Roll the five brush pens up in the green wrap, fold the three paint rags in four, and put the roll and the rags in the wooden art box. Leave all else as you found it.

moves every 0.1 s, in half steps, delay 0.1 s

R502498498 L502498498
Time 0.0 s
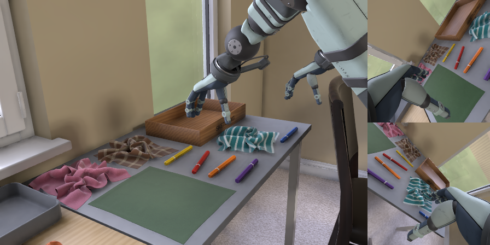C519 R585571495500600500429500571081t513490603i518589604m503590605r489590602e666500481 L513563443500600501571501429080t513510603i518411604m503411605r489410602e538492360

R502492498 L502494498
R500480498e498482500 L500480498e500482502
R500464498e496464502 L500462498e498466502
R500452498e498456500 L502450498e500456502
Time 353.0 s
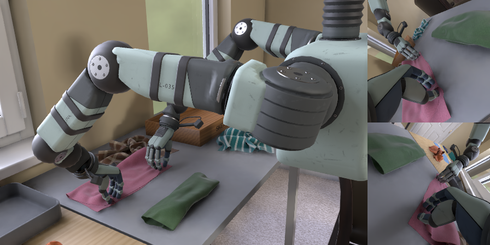C519 R478616485495600494442492419016t513524605i518553605m503553605r490553602e546524506 L449616444504600506445507417015t513474604i518446606m503446605r489446602e469525397

Rt500496500i500504500m500504500r500504500 Lt500507500i500497500m500497500r500497500
R504500502t500500499i500500499m500500499r500500499 L500500494i500499500m500499500
R504500504t500497500i500503500m500503500r500503500 Lt500510500i500495500m500495500r500495500
R504498504t500499500i500501500m500501500r500501500 L500502494t500507500i500498500m500498500r500498500
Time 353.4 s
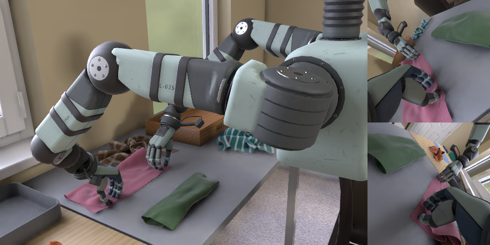C519 R479616486495600494442492419020t512523605i518555605m503555605r490556602e547523506 L448616443504600506445507417022t513479604i518444605m503444605r490444602e469525396

R506498502t500496500i500504500m500504500r500504500 L498500494t500509500i500495500m500495500r500496500
R506498502t500499500i500501500m500501500r500501500 L498502492t500507501i500498500m500498500
R504500504t500496500i500504500m500504500r500504500 L500502494t500509500i500495500m500495500r500495500
R504500504t500499500i500501500m500501500r500501500 L500500494t501506501i500497500m500497500r500497500
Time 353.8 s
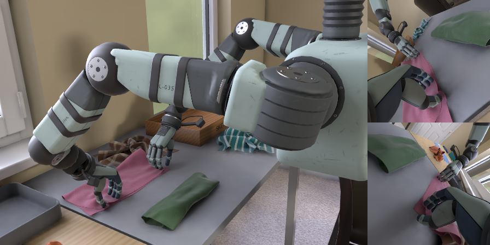C519 R479616487495600494442492419025t512521604i518558605m503558605r490558602e547523507 L447616442504600506445507417033t512485604i518440605m503440605r489439602e469525395

R504500504t500495500i500504500m500504500r500504500 L500502494t501509500i500495500m500495500r500495500
R504498502t500493500i500506500m500506500r500506500 L498502494t501511500i500493500m500493500r500493500
R504498502t500490500i500511500m500509500r500510500 L500502494
Lt500509500
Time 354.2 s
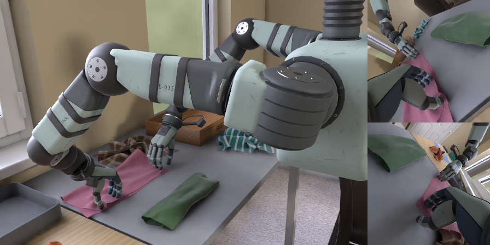C519 R480616488495600494442492419033t512517604i518563605m503562605r490562602e547523507 L447616441504600506445507417044t513491604i518434605m503434605r489434602e468525395

Ri500504500 Lt500505500
Rm500502500 Lt500504500
Ri500499500 Lt500494500i500503500m500502500r500504500
R502496498 L502498498t500498500i500499500m500499500r500500499
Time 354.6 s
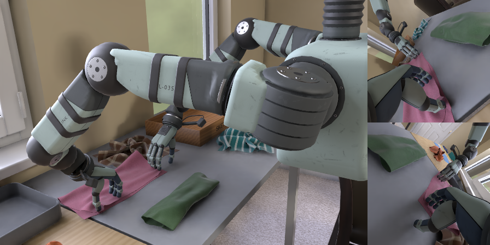C519 R480616488495600494442492419048t512509604i518570605m503569605r490570602e548523507 L447616441504600506445507417054t513497604i518431605m503431605r489430602e468525395

R502488498 L502492498t500495500i500499500m500499500r500499500
R502480500 L502482498t500496500m500499500
R502472500 L502470498502500500500t500496500
R502464500 L502464500
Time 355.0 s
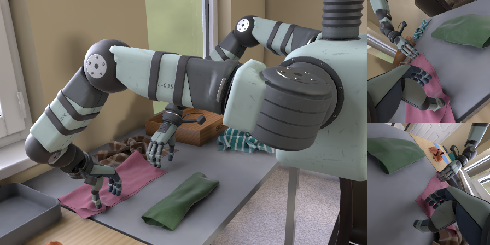C519 R480613488495600494442492419048t512509604i518570605m503570605r490570602e548521507 L446613441504600506446507416049t513492604i518430605m503430605r489430602e469524395

R504462500 L502462498
R504462500 L502462498
R504464500 L502464498
R502470500 L502468498
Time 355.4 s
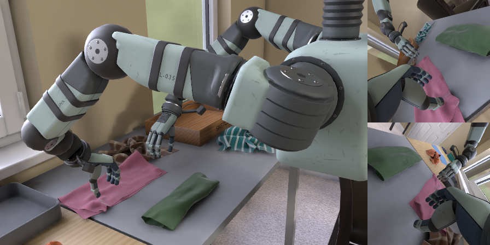C519 R480605488495600494442492419048t512509604i518570605m503570605r490570602e550516507 L446605441504600507446508417048t513491604i518430605m503430605r489430602e470518394

R502476502 L500476500
R502484500 L502486500
L502492498
hold
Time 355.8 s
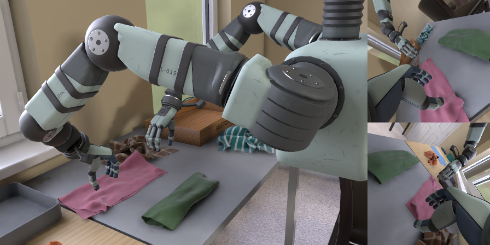C519 R480601488495600494442492419048t512509604i518570605m503570605r490570602e552512507 L446601441504600507445508417048t513491604i518430605m503430605r489430602e470514393

hold
hold
R492500490500502500500 L500494494i500501500m500501500r500501500
R477502483t500499500 L498490486500498500500m500501500
R465506473500502500500 L495484478500496500500t500495500i500503500m500501500
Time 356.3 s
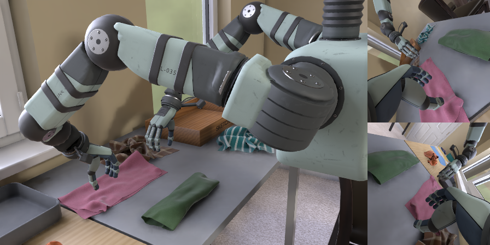C519 R479601488495600494441492419048t512509604i518570605m503570605r490570602e551512507 L446601440504600507445508417048t513491604i518430605m503430605r489430602e470514393

R459506467502504500500i500501500m500501500r500501500 L493480472500494500500t500498500i500501500m500501500r500501500
R453508461502506498500 L493476470500492500500t500496500i500502500m500502500r500501500
R447508458502506500500 L493476468498492500500t500501500i500501500r500502500
R443508456502506500500 L491474466498494502500m500501500
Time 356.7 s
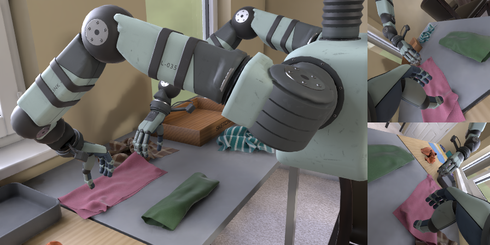C519 R470603481496600495439493421049t512508604i518570605m503570605r490571602e544516502 L444597435504600507449508414043t513488604i518432605m503432605r489431602e471510390

R441508456502506500500t500499500r500501500 L489474464498494502500t499500500
R445508456502504500500 L491474466500492500500
R449508460502504500500m500501500 L491476468500492500500t500499500i500501500m500501500r500501500
R455506463500506500500 L493478472498494500500t501496500i500503500m500502500
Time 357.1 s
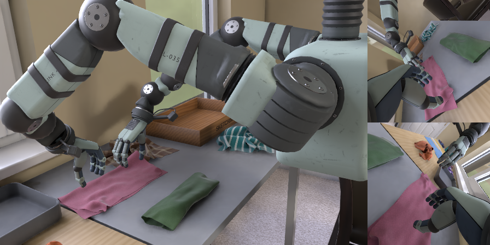C519 R458605471497600496436495424050t512508604i518571605m503570605r490571602e535522493 L442592427503600506454507411043t512488604i518433605m503433605r490432602e472505386

R461506471500506500500i500501500 L495480476498496500500t500499500i500501500r500501500
R471504479 L497484482t500496500i500502500r500501500
R482500485 L500490488500498500500t500501500i500499500
R494500492
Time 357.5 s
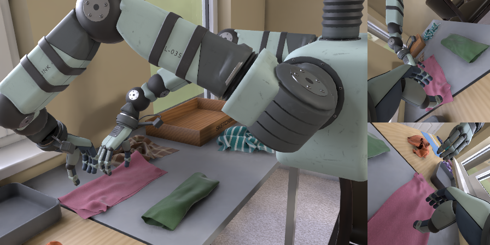C519 R448607464497600496433495426051t512508604i518571605m503571605r490572602e530529485 L440588422503600505457506410039t513486604i518435605m503434605r490433602e472502382

R502498498 Li500499500
R504498500
hold
hold
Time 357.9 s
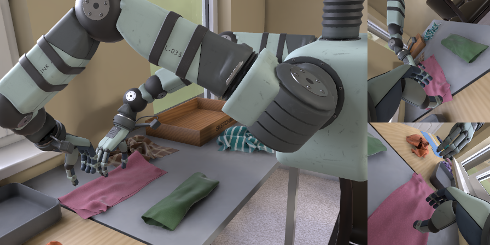C519 R447607463497600496433495426051t512508604i518571605m503571605r490572602e529530484 L440587421503600505458506410040t513487604i518434605m503434605r490434602e472501382

hold
R504498502
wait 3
R502504500
R502510498
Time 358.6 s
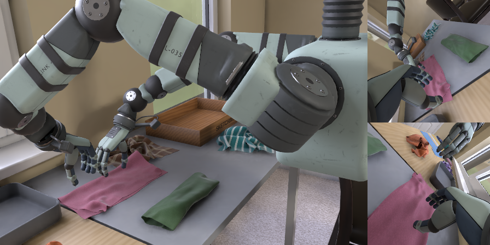C519 R447607463497600496433495426051t512508604i518571605m503571605r490572602e529530484 L440587421503600505458506410040t513487604i518434605m503434605r490434602e472501382

R502516496
R500518498502498500500
R502516498
R502516498500500500500
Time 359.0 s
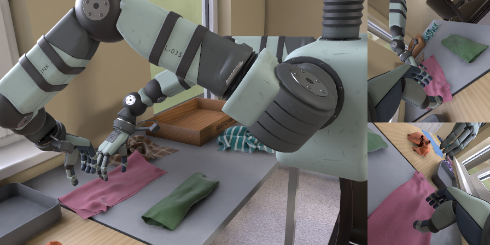C519 R447611463497600497434496425051t512508604i518571605m503571605r490572602e528534482 L440587421503600505458506410040t513487604i518434605m503434605r490434602e472501382

R502516500
R504516500
R504514500
R504508500
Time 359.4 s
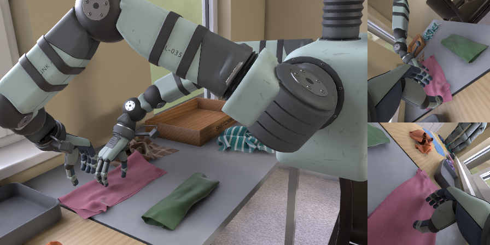C519 R447614463498600497434496425051t512508604i518571605m503571605r490572602e528537482 L440587421503600505458506410040t513487604i518434605m503434605r490434602e472501382

R504504500
hold
hold
hold
